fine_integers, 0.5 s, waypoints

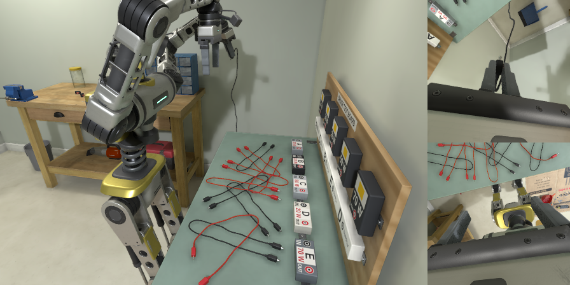R 276 45 1319, 0 0 -100, 0 -100 0, 110. L 248 553 1287, 30 28 -91, -67 74 0, 12. Base. Camera 491 -785 1474, -22 87 -44, 97 24 -3
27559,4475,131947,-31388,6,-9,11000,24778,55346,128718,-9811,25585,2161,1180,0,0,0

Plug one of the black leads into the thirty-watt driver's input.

27558,4473,131947,-31388,7,-9,11000,24775,55343,128728,-9809,25581,2165,0,1,0,0
